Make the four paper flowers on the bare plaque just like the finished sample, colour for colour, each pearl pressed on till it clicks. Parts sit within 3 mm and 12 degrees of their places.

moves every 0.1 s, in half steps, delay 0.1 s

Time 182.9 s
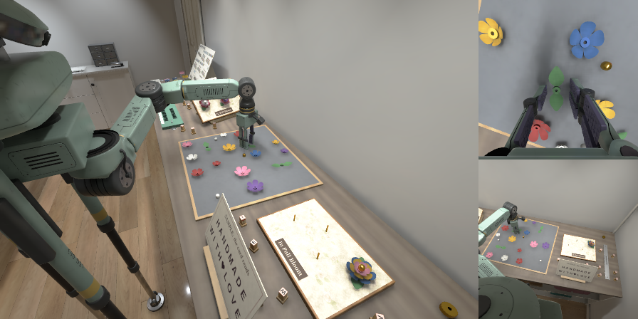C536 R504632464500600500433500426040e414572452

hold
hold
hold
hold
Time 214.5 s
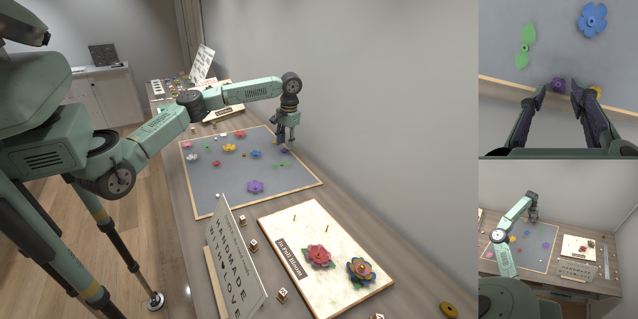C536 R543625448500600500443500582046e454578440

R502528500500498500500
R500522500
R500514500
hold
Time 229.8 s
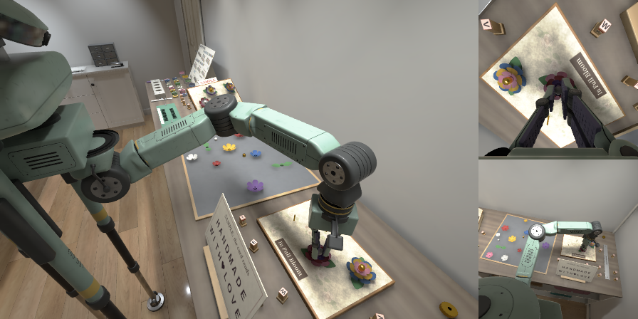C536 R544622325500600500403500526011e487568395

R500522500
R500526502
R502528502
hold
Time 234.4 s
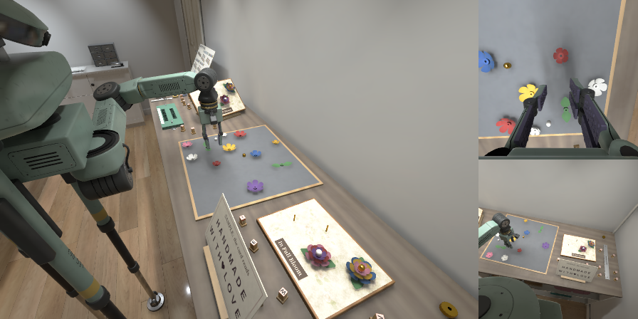C536 R467617446500600499404500471040e380571448

R446518583502488500500
R460528563502490500500
R478532538502494502500
R490526517
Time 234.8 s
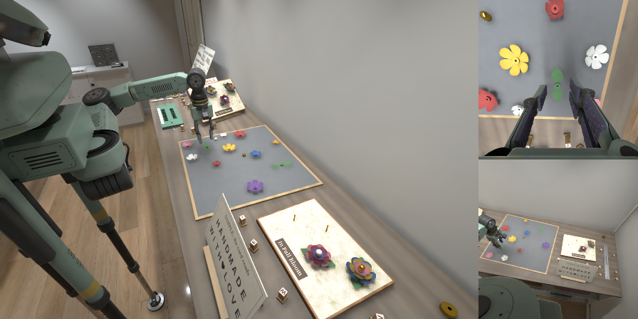C536 R457622461501600500407500464040e370575445

R500516504
hold
hold
hold
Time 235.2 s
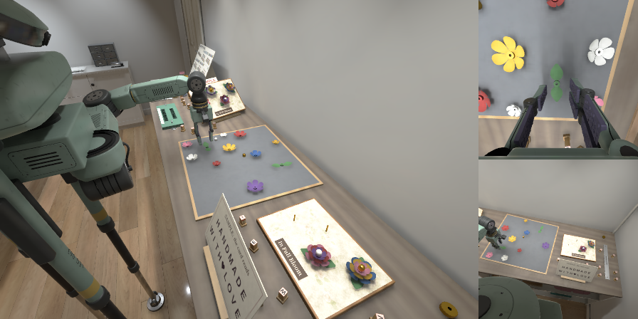C536 R457624463500600500407500464040e369576445

R500512500
R500524500500498498500
R500532500
R500530500500500500500
R500526500
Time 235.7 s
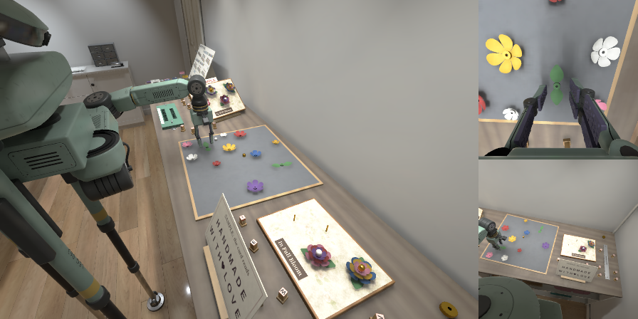C536 R457628463500600500407500463040e369579445

R500516500
R500508500
hold
hold
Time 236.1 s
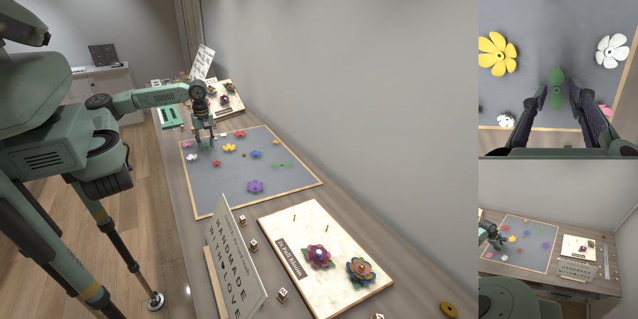C536 R457632463500600500407500463040e369580446

R500500500500500500477
hold
hold
hold
hold
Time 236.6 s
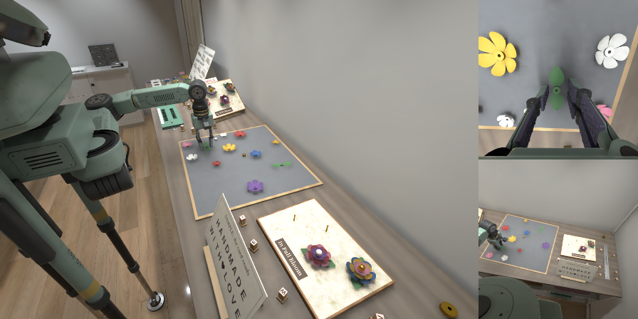C536 R457632463500600500407500463030e369580446

hold
R500496500
R500486498
R500474500
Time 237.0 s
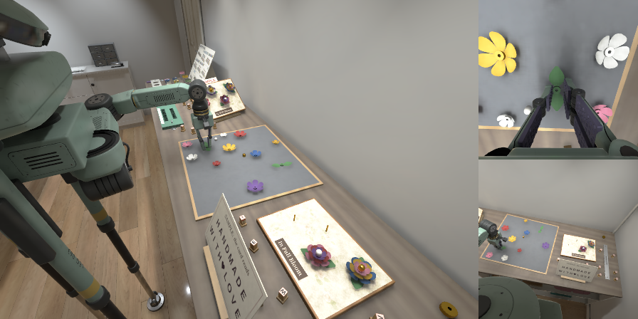C536 R457632463500600500407500463019e369580446

R500466500
R500468500
R500472500
R500482500
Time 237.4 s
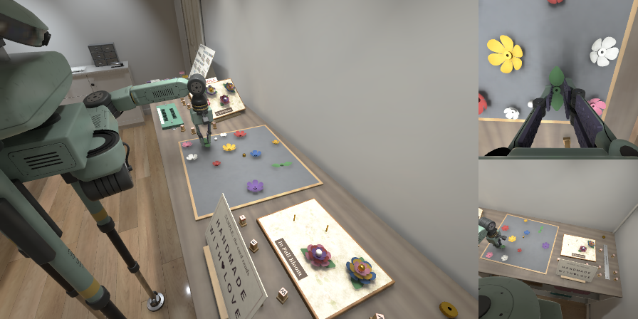C536 R457626462500600500407500463019e369577445

hold
hold
hold
R507496493
R516490481
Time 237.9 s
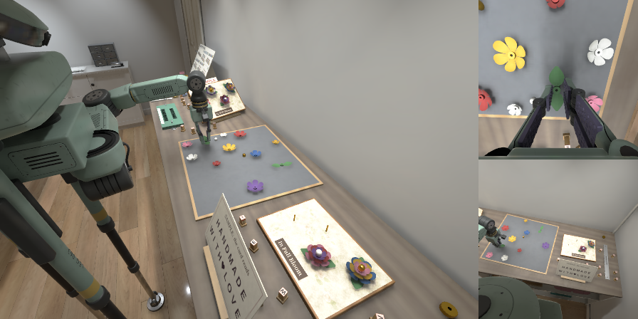C536 R457624462500600500407500463019e369576445

R534482461500504500500
R547478444500506500500
R563474425500506500500
R570476418500506500500
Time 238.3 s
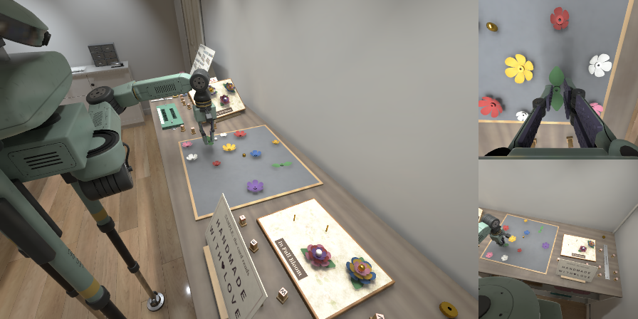C536 R463620455500600500406500465019e374573447

R574482410500508500500
R577490407498508500500
R574496410498506500500
R577498409498506500500
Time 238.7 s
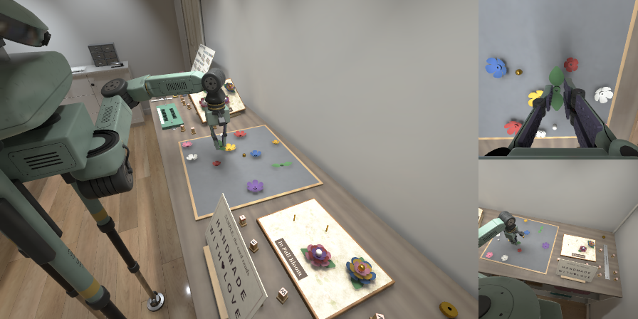C536 R478617438500600500405500470019e389568449

R579500409500508498500
R579500407500508498500
R577500409500508498500
R577500409498508500500
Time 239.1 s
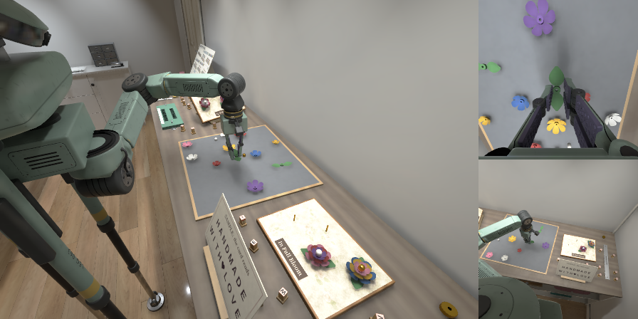C536 R494616419500600501403500475019e410564450

R574500410498508500500
R577498409498506498500
R577500409500506498500e608504466
R576500411500508498500e610522464
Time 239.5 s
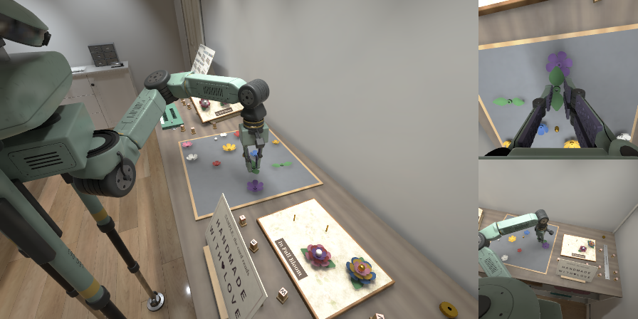C536 R509616400500600500402499480019e432562445

R579500409500508500500
R579500409500508500500
R577500409500506498500
R577500407500508498500
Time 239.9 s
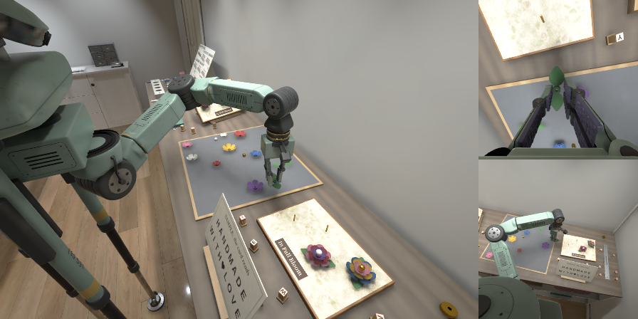C536 R525616381499600500401499485019e454564435

R576500411498508498500
R576498411498508498500
R574500414500506498500
R570502418500506498500
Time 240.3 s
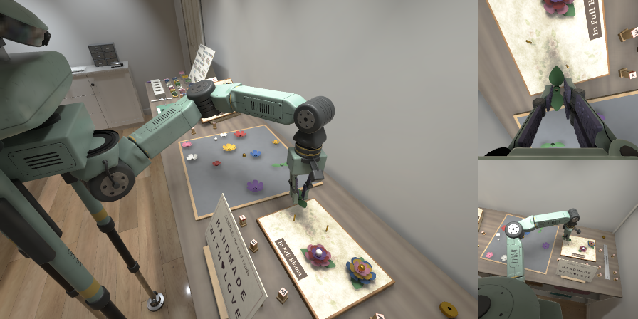C536 R541616362499600499400499490019e472565419

R561508429500506498500
R547514446
R529516468500502496500
R515516487
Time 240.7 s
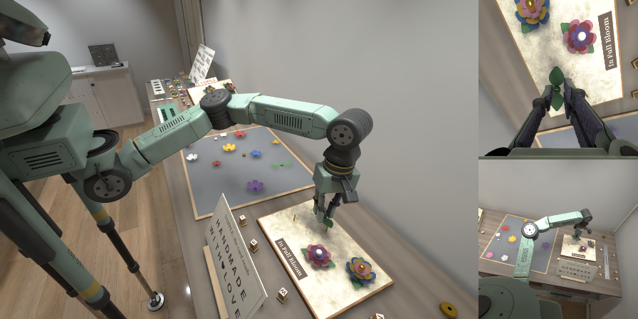C536 R553618347499600500400499494019e483567403

R506510497
R502504500
hold
hold
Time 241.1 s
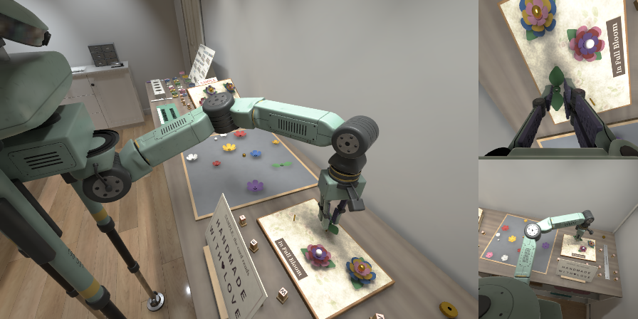C536 R555620345500600500400500494019e485568401

hold
hold
R500508500
R498514500
R498516500
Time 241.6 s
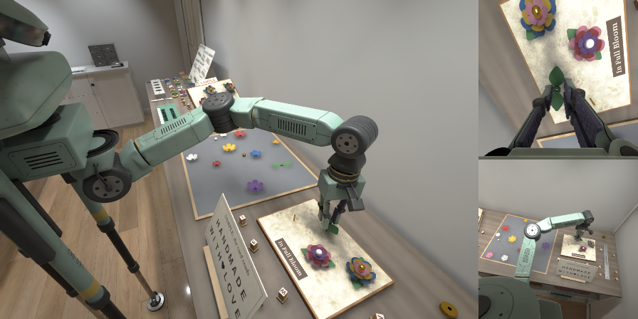C536 R555620346501600500400501494019e485568402

R500510500
R500510500
R500512500
R500518500
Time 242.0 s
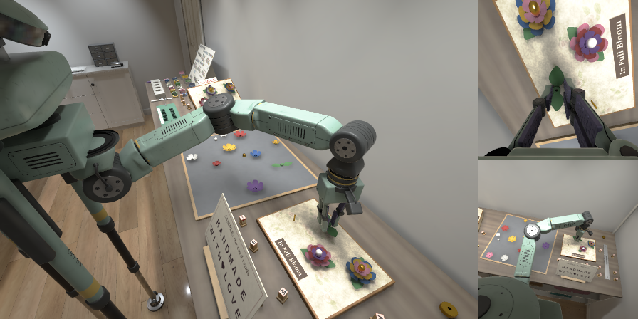C536 R555623345501600500400501494019e485570402

R500526502
R500530502
R500524500
R502514500
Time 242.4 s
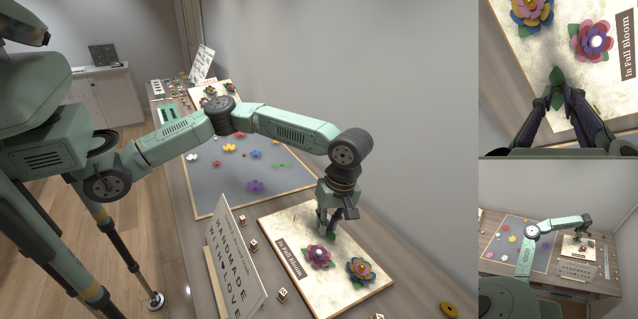C536 R555627346500600500400500495019e485572403

hold
hold
hold
R500500500500500500513
hold
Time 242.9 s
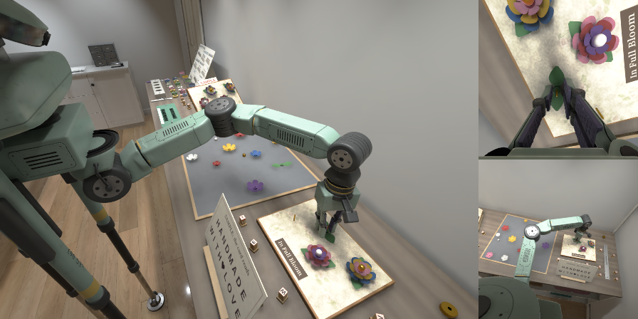C536 R555629346500600500400500494019e485573403

hold
hold
hold
hold
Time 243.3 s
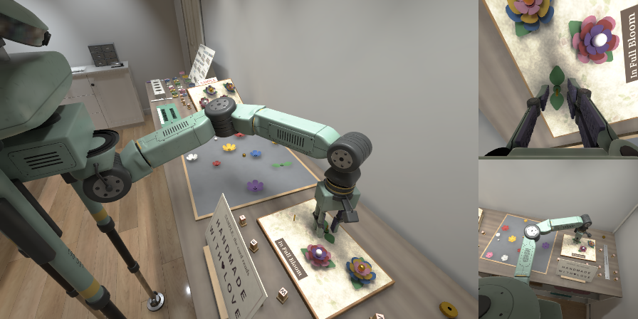C536 R555629346500600500400500494032e485573403

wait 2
R500488500
R500476500
R496458504
R489450511500502500537
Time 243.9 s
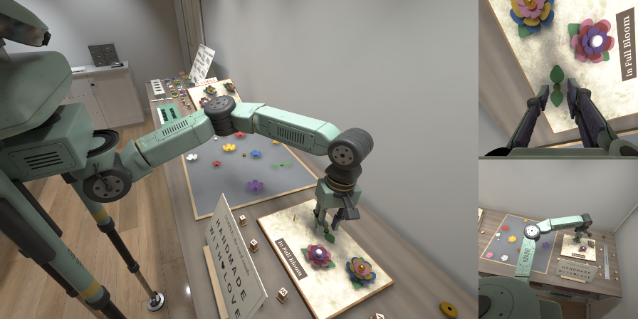C536 R555626346500600500400500494032e485571403

R471454533
R449468554500504502500
R431482572500506502500
R422494581500506500500
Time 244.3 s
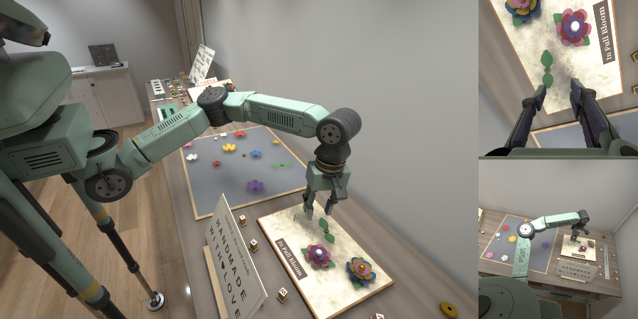C536 R547618353500600500400500497047e480567409

R418500587500506500500
R418500585500506502500
R416500587500506502500
R416502587500506502500
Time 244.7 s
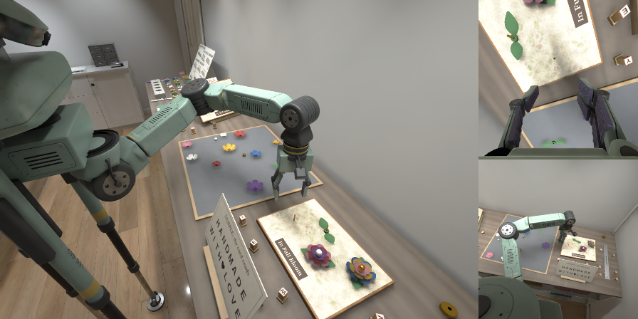C536 R531617371501600500400501501069e464565427

R418504585500508502500
R422508583500508502500
R433518570500506502500
R447528555500504502500
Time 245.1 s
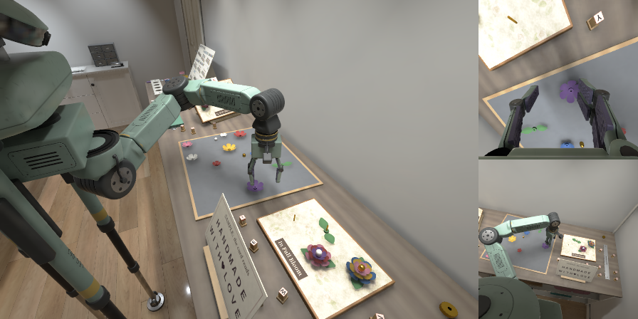C536 R514618388501600500400501506069e445567441

R469532531
R487528513
R498516502
hold
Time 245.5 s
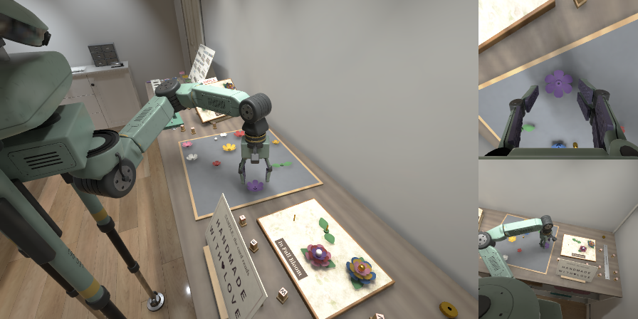C536 R509624393501600500400501507069e436570447

hold
hold
R500512500
R500522500
R500532500
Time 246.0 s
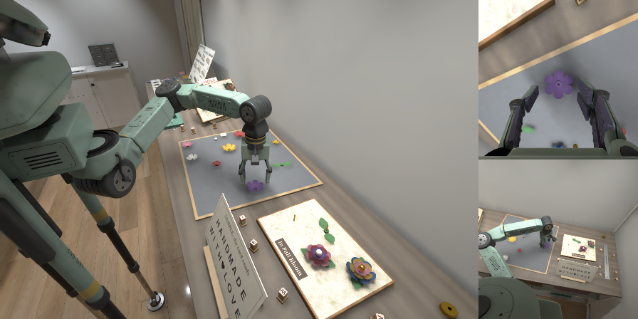C536 R509626393500600500400500507069e436571447

R500530500
R500524500
R500514500
R500506500
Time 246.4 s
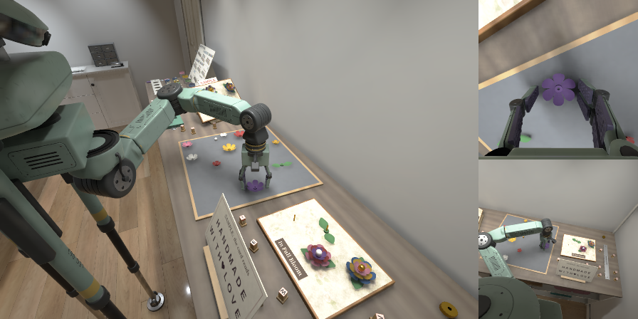C536 R509631393500600500400500507069e436574447

R500502500
R500500500500500500486
hold
hold
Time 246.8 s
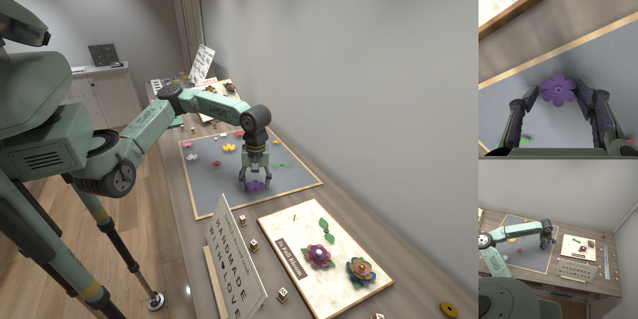C536 R509632393500600500400500507068e436574448

hold
hold
hold
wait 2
R500490500
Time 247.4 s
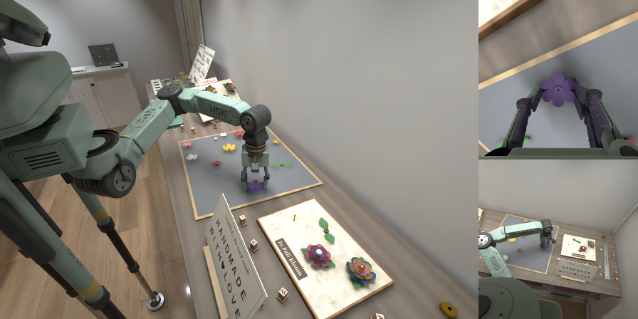C536 R509632393500600500400500507055e436574447

R500480500
R500470500
R498468500
R500470500
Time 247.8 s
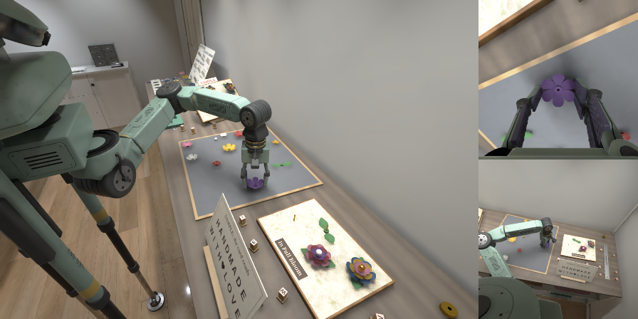C536 R509627393500600500400500507055e436572447

R500476500
R500488500
hold
hold
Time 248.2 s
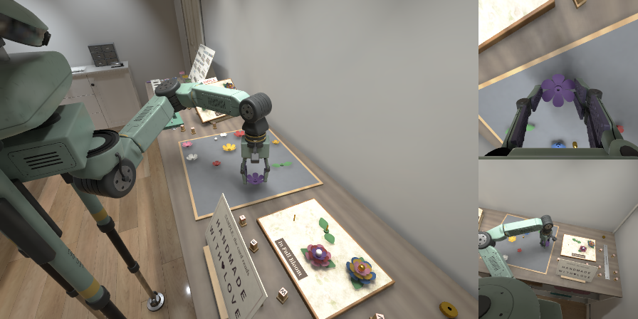C536 R509623393500600500400500507055e436570447

R509496493500502500500
R518492482500504500500
R535484463500508500500
R551478448500512500500
R566476432500516500500
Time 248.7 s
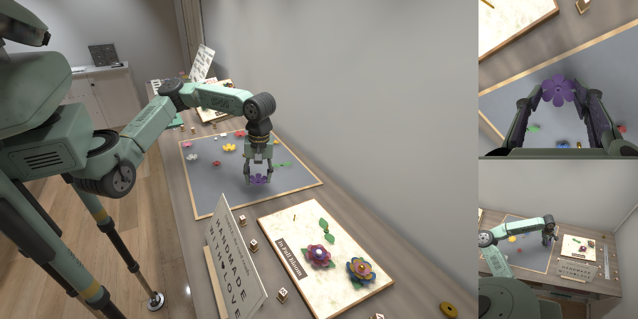C536 R512621390500600500400500510055e441569444

R577478421500516500500
R582484415500518500500
R582490415500518500500
R584496413500518498500
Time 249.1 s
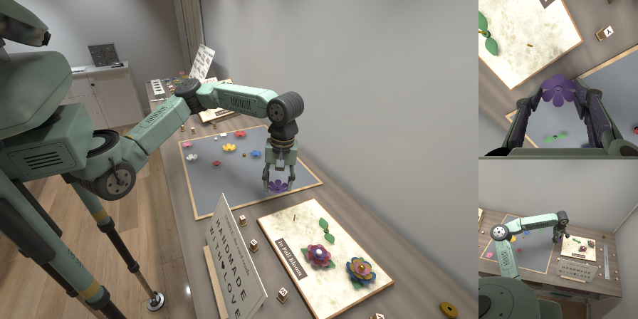C536 R527617374499600500402499521055e459567433

R584500415500516498500
R580502419500516498500
R577504425500516498500
R564508436500514498500
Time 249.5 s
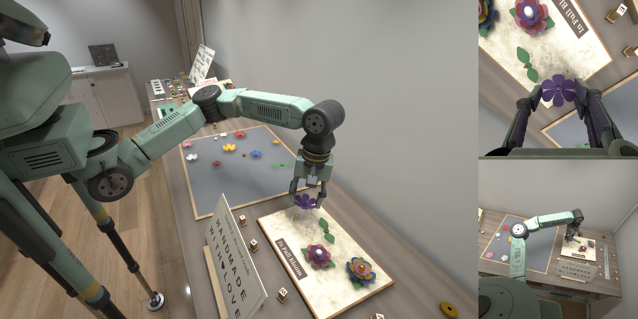C536 R544616357499600500406499533055e477568415

R549514450500512498500
R533516469
R517518486
hold
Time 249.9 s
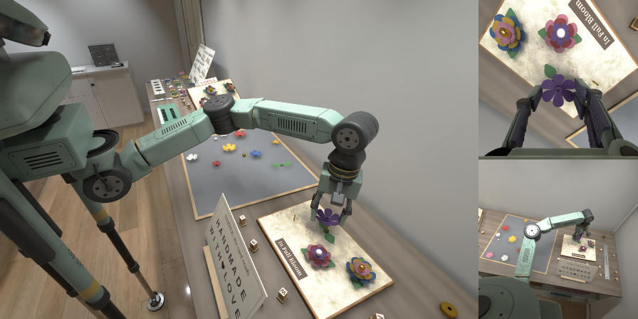C536 R555619346499600500409499541055e485570402

R502504498
hold
hold
hold
R500506500
